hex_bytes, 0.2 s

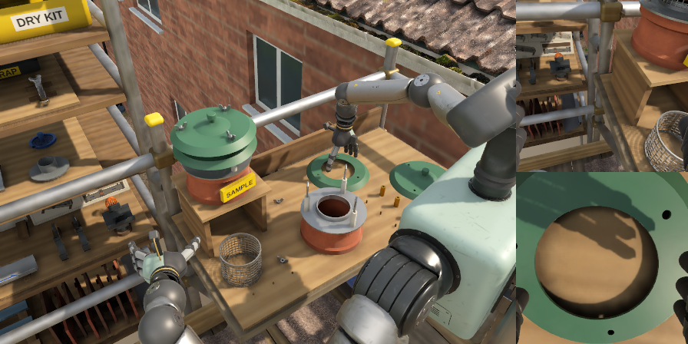R 287 978 1259, 0 100 0, 71 0 71, 126, tips 0 -73 145, 23 71 147, 0 71 147, -23 71 147. L -247 748 639, -23 40 89, 97 0 25, 126, tips 0 76 145, 23 -74 147, 0 -74 147, -23 -74 147. Base. Camera 1052, -2 63 77, 100 4 0

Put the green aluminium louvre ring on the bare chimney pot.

8057F77FD80080080023980085A8058007A18048007A28048007A2804800800800800800800000800800800800800800800800800800800800800800800
